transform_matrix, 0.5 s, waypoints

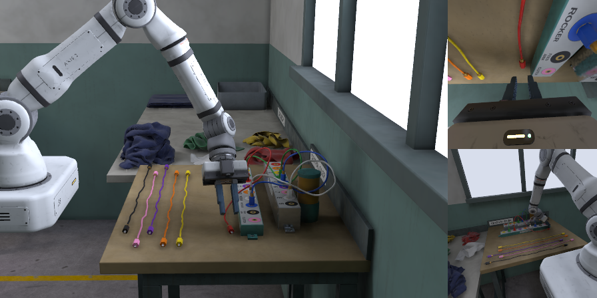R 588 -57 918, 9 -63 -77, 99 15 0, 22. Camera 532 -1305 1420, 3 96 -27, 100 -3 0
matrix: -0.121 0.988 0.094 0.588 0.760 0.153 -0.631 -0.057 -0.638 -0.005 -0.770 0.918; gripper: 0.022

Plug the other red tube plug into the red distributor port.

matrix: -0.128 0.987 0.101 0.588 0.758 0.163 -0.632 -0.056 -0.639 -0.005 -0.769 0.876
